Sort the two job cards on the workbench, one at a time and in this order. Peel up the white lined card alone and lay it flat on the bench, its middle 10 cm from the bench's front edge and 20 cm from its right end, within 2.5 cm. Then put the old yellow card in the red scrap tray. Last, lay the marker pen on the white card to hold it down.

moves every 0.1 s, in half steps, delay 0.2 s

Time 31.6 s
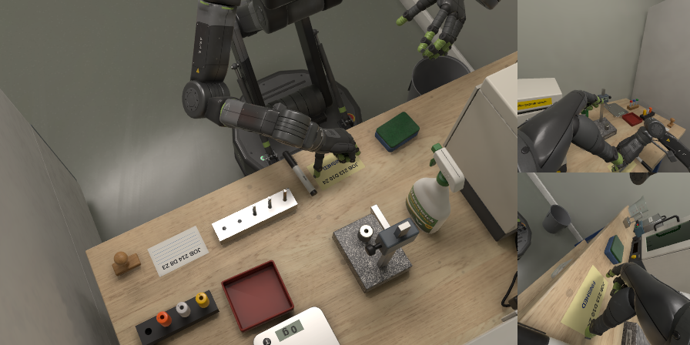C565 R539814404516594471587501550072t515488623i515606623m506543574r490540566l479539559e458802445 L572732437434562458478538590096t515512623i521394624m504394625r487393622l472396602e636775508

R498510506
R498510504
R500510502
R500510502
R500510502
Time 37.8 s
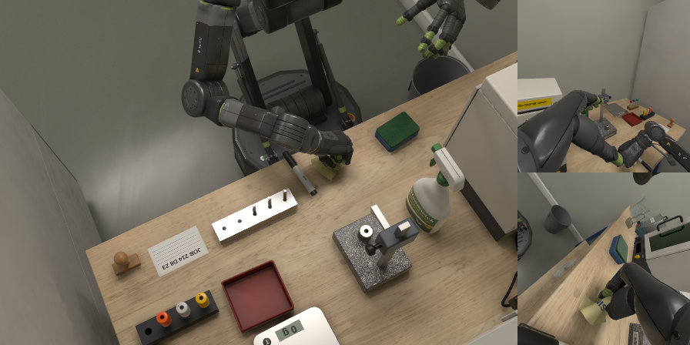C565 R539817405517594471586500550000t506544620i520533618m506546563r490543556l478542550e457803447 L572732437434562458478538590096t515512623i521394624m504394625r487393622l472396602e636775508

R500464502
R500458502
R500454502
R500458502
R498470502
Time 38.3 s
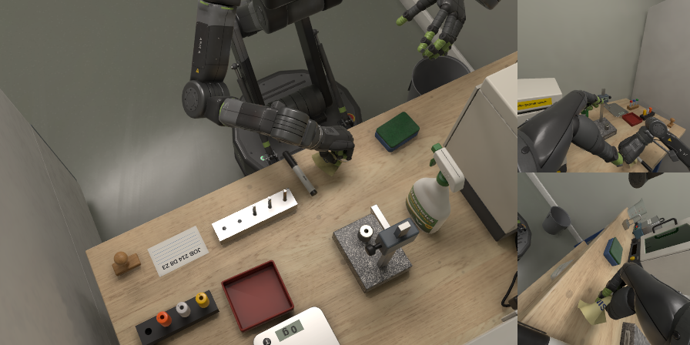C565 R539810405517594471586500550000t506544620i520533618m506546563r490543556l478542550e458801444 L572732437434562458478538590096t515512623i521394624m504394625r487393622l472396602e636775508

hold
hold
hold
Rt510503500i500501500l500500501
Rt509484506i497524509m500498504r500499502l501498502
Rt509461507i495557510m500498507r500498506l500499504
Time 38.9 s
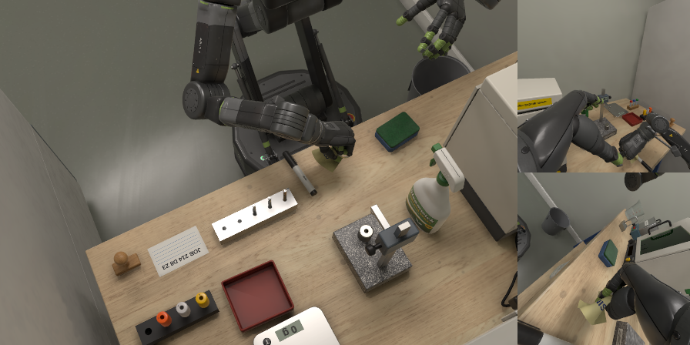C565 R539806405517594471586500550000t506544620i520533618m506546563r490543556l478542551e459799443 L572732437434562458478538590096t515512623i521394624m504394625r487393622l472396602e636775508

Rt509448504i496570506m500497509l501498508
Rt507454498i498556497m500499508
Rt502475496i500524495m500500505r500500502
Ri500508498r500500502
Rm500501501
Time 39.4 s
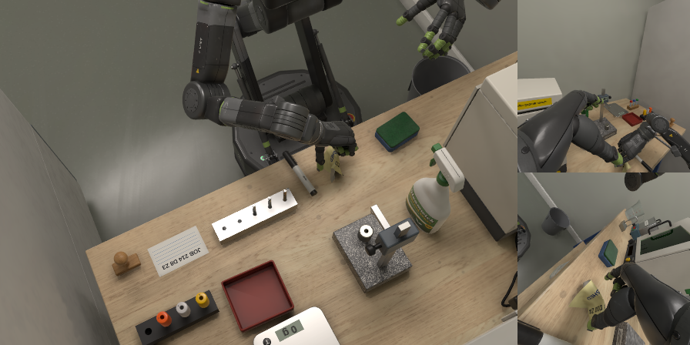C565 R539806405517594471586500550069t515490624i515604624m506543573r490541562l479539559e459799443 L572732437434562458478538590096t515512623i521394624m504394625r487393622l472396602e636775508

Rr500500502
R502500500500504500500r500500502
R507508492500512498500
R511512487502526498500r500499501
R511510487504542498500r500499501
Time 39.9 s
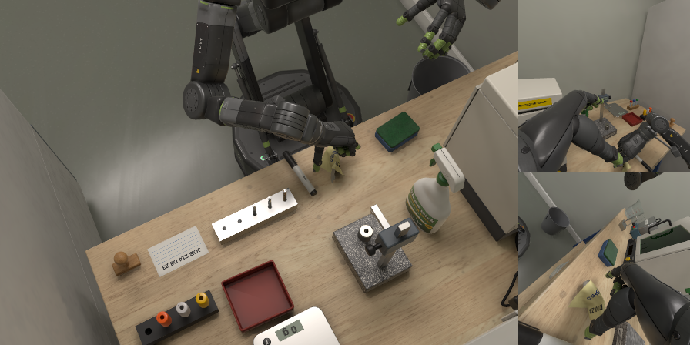C565 R539807404517594470588499547072t515487623i515604624m506544574r490541565l479540559e459800443 L572732437434562458478538590096t515512623i521394624m504394625r487393622l472396602e636775508

R511502489506554498500
R509498491508560497500
R509496491506560496500
R509498493506560496500
R509498493506560496500
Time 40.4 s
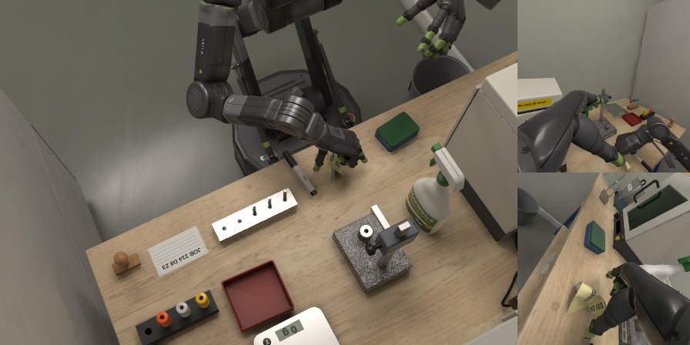C565 R541808401506596471600496506072t515487623i515604624m506544574r490540566l479540559e461804446 L572732437434562458478538590096t515512623i521394624m504394625r487393622l472396602e636775508

R507498490506560496500
R507500490506560498500
R507500490508560499500e559522522
R507500492506556496500e583532540
R504500496504538498500e571528539
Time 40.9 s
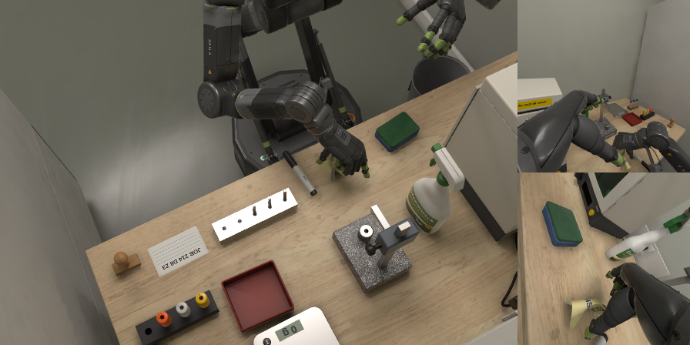C565 R543809398494597477589495455072t515487623i515604624m506544574r490540566l479540559e470808450 L572732437434562458478538590096t515512623i521394624m504394625r487393622l472396602e636775508

hold
R498498500
R498498500500500500500
hold
R498498502
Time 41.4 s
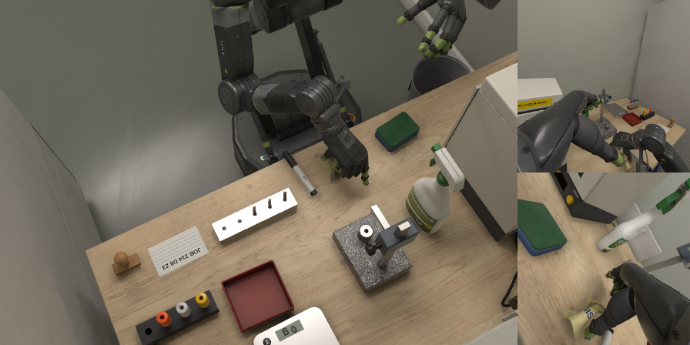C565 R543809398492598480580495441072t515487623i515604624m506544574r490540566l479540559e479812455 L572732437434562458478538590096t515512623i521394624m504394625r487393622l472396602e636775508

R498498504500498500500t500502501i500498501
R495500508498488502500t500507501i500493501
R493502512496474502500t500512501i500488501
R489504513494460502500t500514501i500487500
R487504515494452504500i500488500
R487504515492446503500i500490500
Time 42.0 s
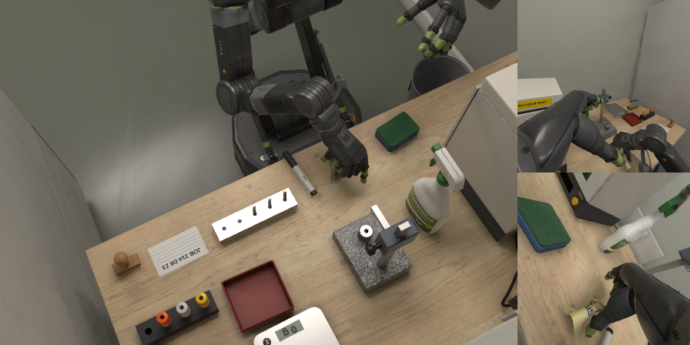C565 R543810399493597478586495450059t515495624i515594626m506544574r490540566l479540559e475812455 L572732437434562458477538590096t515512623i521394624m504394625r487393622l472396602e636775508

R487504515492444503500t500503498i500494500
R487504513494444504500t500508499i500496500
R487504515494446504500t500507500i500493500m500500499
R489504515494446504500t500501500i500499500m501500500
R489506515494446504500t500503500m501500500
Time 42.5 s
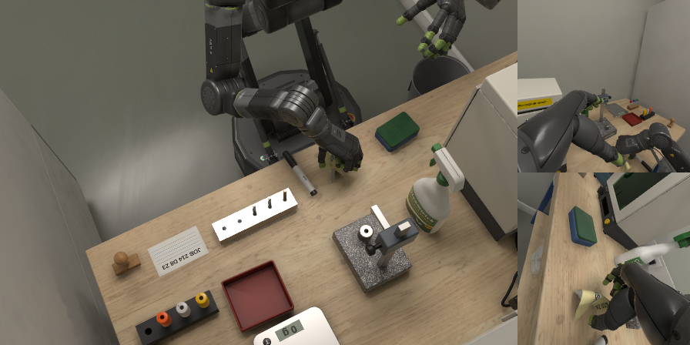C565 R540811402502596471600497494040t515508624i515582625m506544574r490540566l479540559e465810452 L572732437434562458478538590096t515512623i521394624m504394625r487393622l472396602e636775508

R489504513494452504500t500502500m500500501
R489504511494462502500m499500500
R493502510496478500500
R496500506500490500500
hold
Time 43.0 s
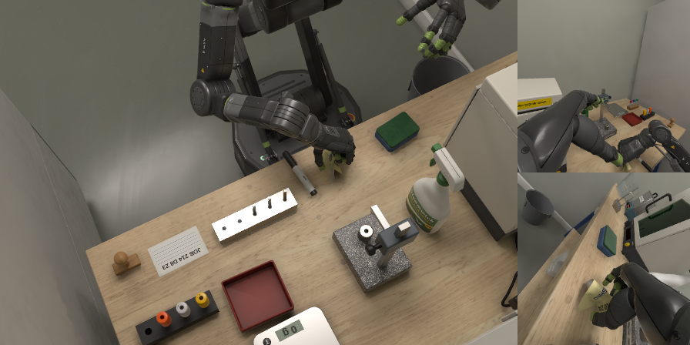C565 R538812405512594467594500533036t515511624i515582625m506544574r490540566l479540559e461807450 L572732437434562458478538590096t515512623i521394624m504394625r487393622l472396602e636775508

hold
hold
Rt500501500i500499500
Rt500505500i500495500
hold
Ri500495500
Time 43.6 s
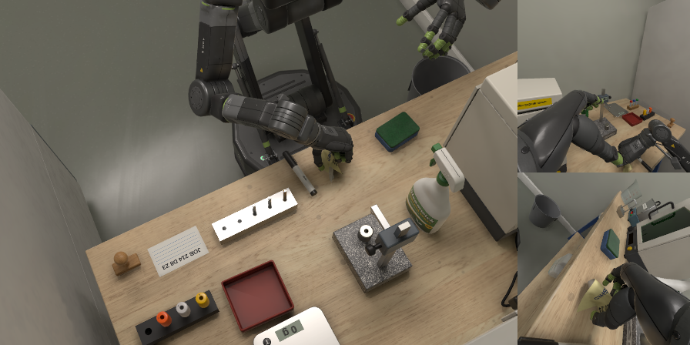C565 R538813405512594468594500535034t515513624i515580625m506544574r490540566l479540559e461807450 L572732437434562458478538590096t515512623i521394624m504394625r487393622l472396602e636775508

Rt500504500i500495500
Rt500504500i500495500
Ri500495500
Rt500504500i500495500
R500498502t499504500i499495500
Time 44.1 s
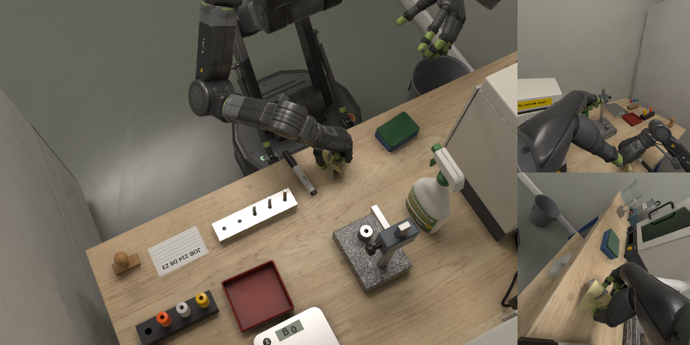C565 R538813405512594468594500535024t515519624i516573625m506543574r490540566l479540559e461807450 L572732437434562458478538590096t515512623i521394624m504394625r487393622l472396602e636775508

Rt499504500i499495500
Rt500504500i500495500
Rt500504500i500494500
Rt500505500i500494500
Rt500505500i500494500
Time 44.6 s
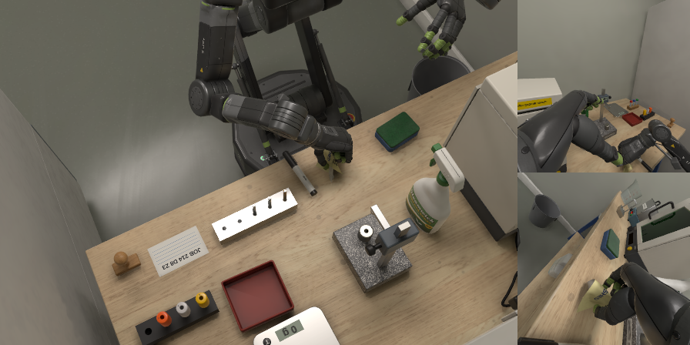C565 R538813405512594468594500535015t515524624i515566626m506543574r490540566l479540559e461807450 L572732437434562458478538590096t515512623i521394624m504394625r487393622l472396602e636775508

Rt500505500i500494500
Rt500505500i501494500
Rt500505500i501494500
Rt500505500i501494500
Rt500505500i501494500
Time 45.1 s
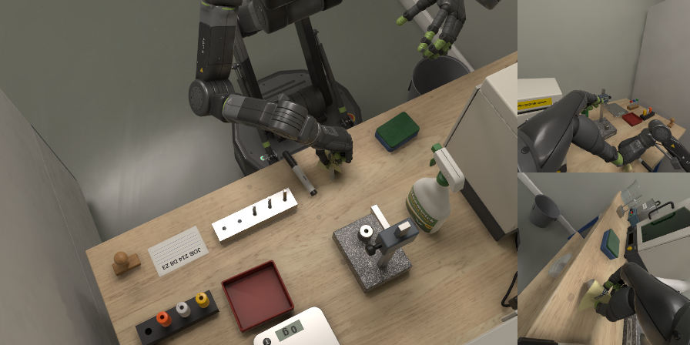C565 R538813405512594468594500535003t515532624i516557626m506543574r490540566l479540559e461807450 L572732437434562458478538590096t515512623i521394624m504394625r487393622l472396602e636775508

Rt500505500i501494499
Rt500505500i501493498
Rt500505500
Rt500507500
Rt500506498i500495498
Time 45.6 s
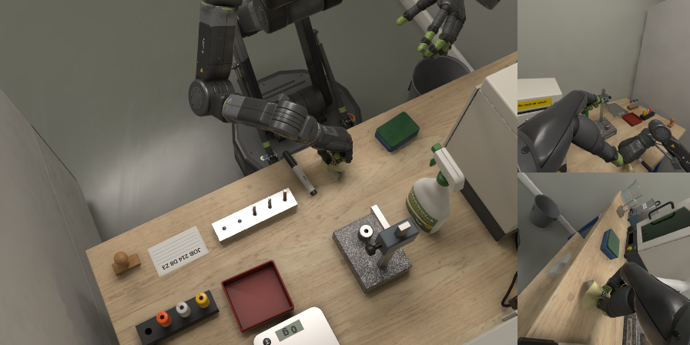C565 R538813405512594468594500535000t515536625i517550625m506543574r490540566l479540559e461807450 L572732437434562458478538590096t515512623i521394624m504394625r487393622l472396602e636775508

Rt502522492i503480491m500500498r500500498l500500499
Rt505535483i507467481m501500497r500500497l500500497
Rt506543477i509463475
Ri508463475m500500497r500500497
Rm500500497r500500497l501501498
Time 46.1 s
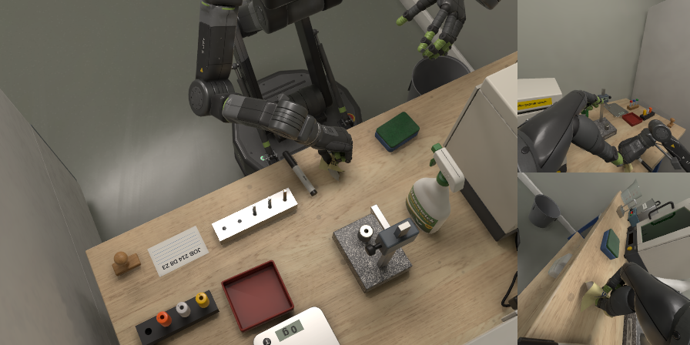C565 R538813405512594468594500535000t515537625i517549625m506544572r490540563l479540557e461807450 L572732437434562458478538590096t515512623i521394624m504394625r487393622l472396602e636775508

Rt506541478m500500497l501501498
Rm500500497r500500497l501501498
Rm500500497l500500498
Rm500500497r500501497l500500498
R500496502m500500497l500500498
R500488502m500500497l500501498
R500478502m500501498r499501498
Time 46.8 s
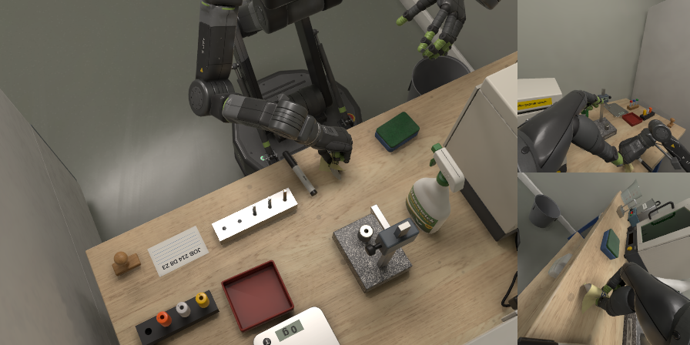C565 R538813405512594468594500535000t515537625i517549625m506544566r491541558l479540553e461807450 L572732437434562458478538590096t515512623i521394624m504394625r487393622l472396602e636775508

R500468502
R500460502m500501499r499501499
R498458502r500502499
R498462502
R500474502
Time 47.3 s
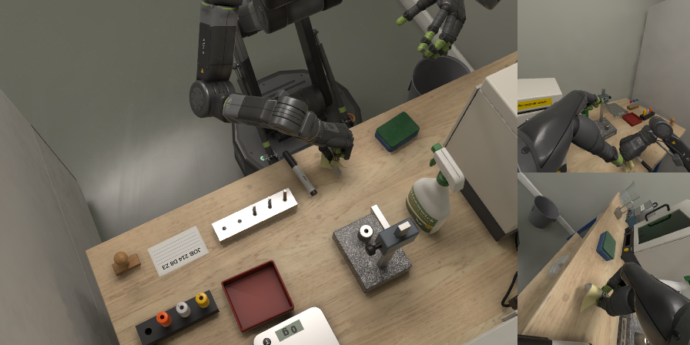C565 R538806405512594468594500535000t514537625i517549625m506545563r490542556l478541551e462804446 L572732437434562458478538590096t515512623i521394624m504394625r487393622l472396602e636775508

hold
R500496502
hold
hold
R498474502
R498448500
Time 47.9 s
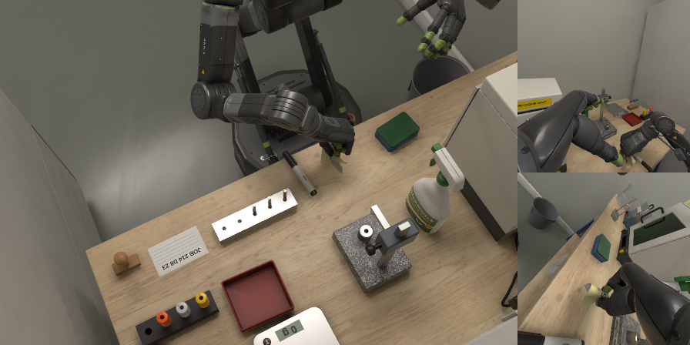C565 R538802405512594468594500535000t515537625i517549625m506545563r490543556l478541551e463803445 L572732437434562458478538590096t515512623i521394624m504394625r487393622l472396602e636775508

R493418487e507452456
R482408471500502500500e496436448
R464420441500516496500e483442457
R448448414503530492500
R439474395503544488500
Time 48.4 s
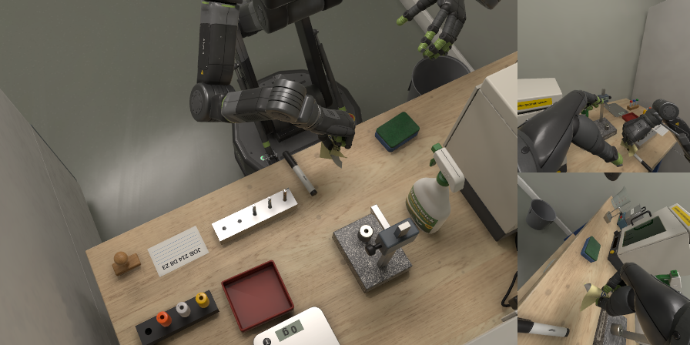C565 R534785399512594468595499532000t515537625i517549625m506545563r490543556l478541551e462792436 L572732437434562458477538590096t515512623i521394624m504394625r487393622l472396602e636775508

R438488391503550486500
R437498393503556486500
R439498395503558486500
R441498398503560486500
R443498398503560486500
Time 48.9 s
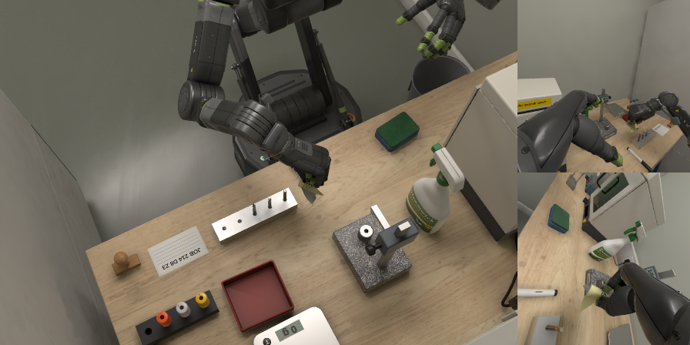C565 R519782372508594467599488490000t514537625i517549625m506545563r490543556l478541551e456788434 L572732437434562458478538590096t515512623i521394624m504394625r487393622l472396602e636775508

R441498398503560486500
R439498393501562486500
R439498391501560486500
R439500391501554486500
R439508391501546488500
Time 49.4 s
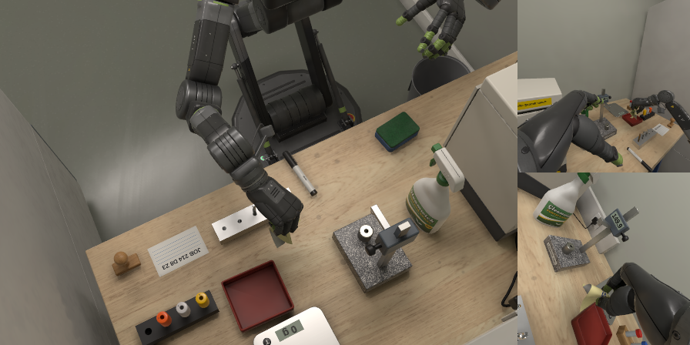C565 R503782346503595468579478443000t514537625i517549625m506545563r490543556l478541551e457785432 L572732437434562458478538590096t515512623i521394624m504394625r487393622l472396602e636775508

R443522398501538492500
R456550419500524496500
R472572446
R486576475
R495560492
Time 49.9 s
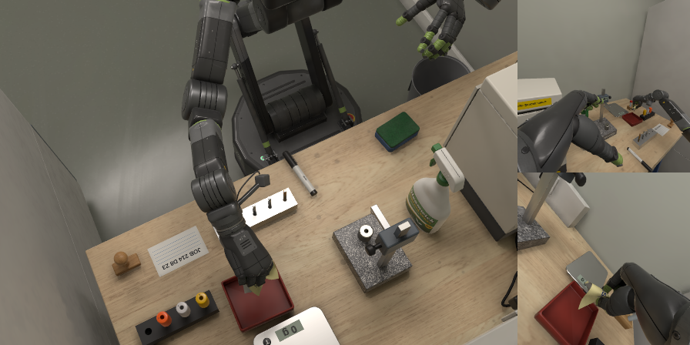C565 R490791324501595470560475424000t514537625i517549625m506545563r490543556l478541551e461777427 L572732437434562458478538590096t515512623i521394624m504394625r487393622l472396602e636775508

R500532502
R502512504
hold
R502498502498500500500
hold
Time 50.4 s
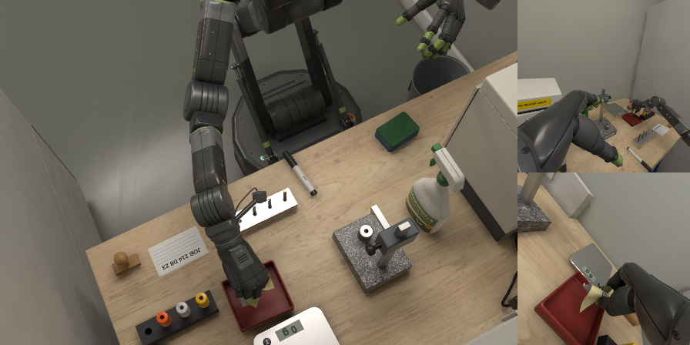C565 R489800323501595469560474424000t514537625i517549625m506545563r490543556l478541551e461780428 L572732437434562458478538590096t515512623i521394624m504394625r487393622l472396602e636775508

hold
R504514504
R504532506
R503548508
R502548506
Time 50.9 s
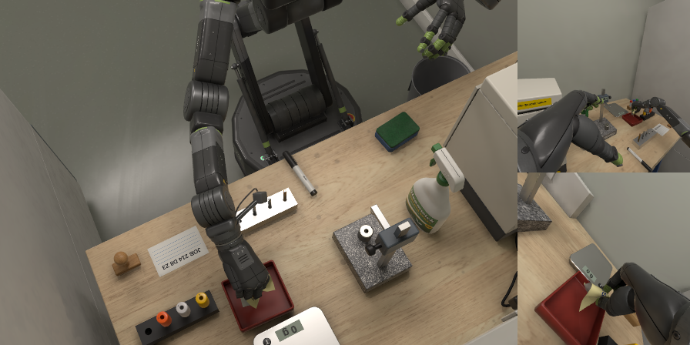C565 R490803323501595468560474424000t514537625i517549625m506545563r490543556l478541551e461781429 L572732437434562458478538590096t515512623i521394624m504394625r487393622l472396602e636775508

R502542504
R502528504
R502514504
hold
hold
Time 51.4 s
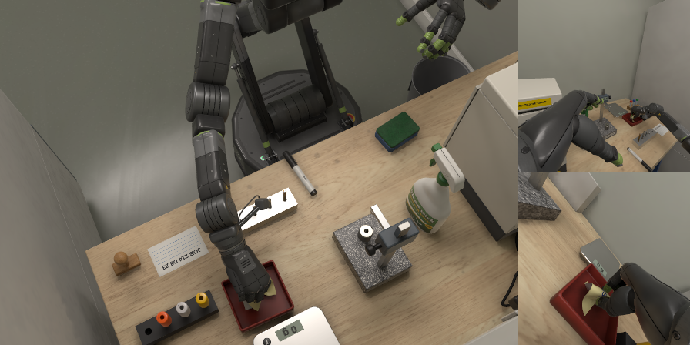C565 R490812323501595468560474424000t514537625i517549625m506545563r490543556l478541551e461785431 L572732437434562458478538590096t515512623i521394624m504394625r487393622l472396602e636775508

R500496502
hold
Rt505536482i507468480m500500501r500500501
Rt503513494i502491495m500499505r500498503l500499501
Rt501484500i499521501m500499509r500497505l501498506
Rt500473500i498528501m500501508r500497509l501498507
Rt501470499i498535499m500500507r500499507
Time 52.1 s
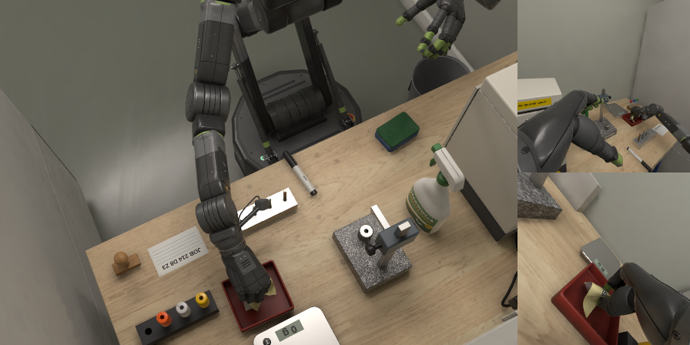C565 R490812323501595468560474424000t515537624i517552625m506544567r490541558l478540553e462785431 L572732437434562458478538590096t515512623i521394624m504394625r487393622l472396602e636775508

Rt500483499i499520499m500499504l500500504
Rt500495499i499507499m500499502r500500502l500500502
hold
hold
Rt500501500
hold
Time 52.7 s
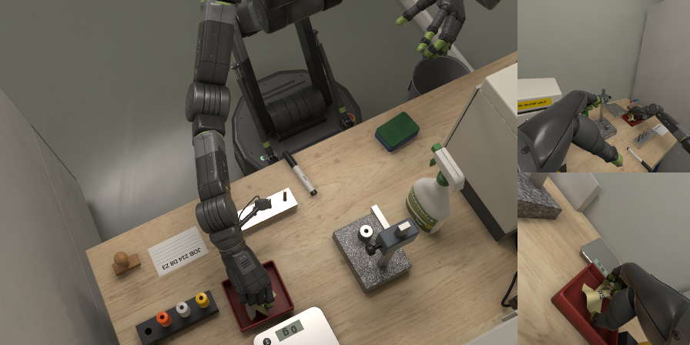C565 R490812323501595468560474424036t515511624i515582625m506544574r490540566l479539560e461785431 L572732437434562458478538590096t515512623i521394624m504394625r487393622l472396602e636775508

hold
hold
hold
R502496504
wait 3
R502472502t500505500i500494500
R502444502t500511500i500489500e507486490
R502410506t500505500i501495500
R505396516500494502500t501516498i502485498m500500498r500501498l500500498
R513394543498478506500t500501500i500497500m500500501r500501500l500499500
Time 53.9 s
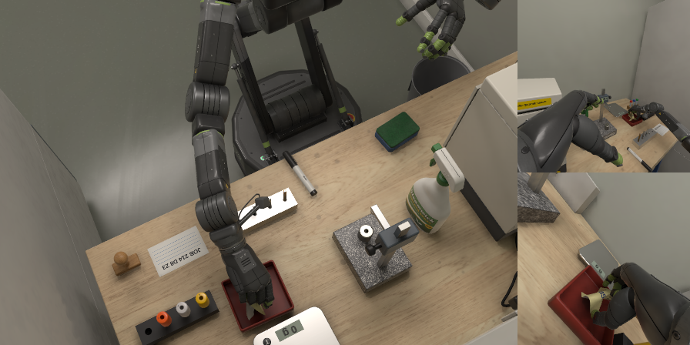C565 R490806323501595468560474424026t515518624i515575625m506544574r490540566l479539560e462783430 L572732437434562458478538590096t515512623i521394624m504394625r487393622l472396602e636775508

R521412574495460508500t500502501m500500501l500500501
R529444598493446510500t500504500i500495500m500500501l500500501
R530476608491442509500t501518495i502482495m500500497r500500497l500501498
R532494609491438509500t500503500i500498500m499500500r500499500l500500499
R531498606493438510500t499494501i499507501m500500501
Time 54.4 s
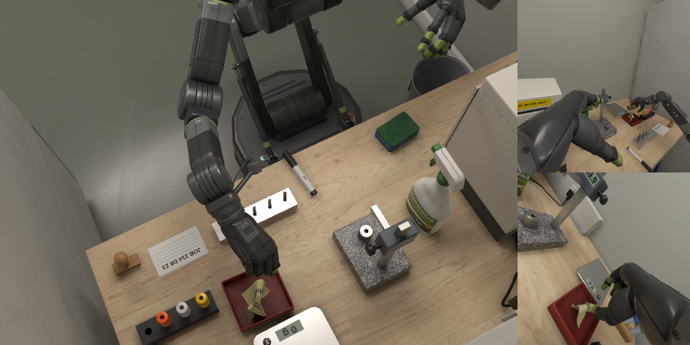C565 R495786338505593465579475445015t515525624i515567625m506543574r490541566l479539560e454784432 L572732437434562458478538590096t515512623i521394624m504394625r487393622l472396602e636775508

R529498600493438510500r500500502l500500501
R529500600493438512500
R529500600493438512500
R531500602493440512500e493512512
R532500609493438510500e497514512
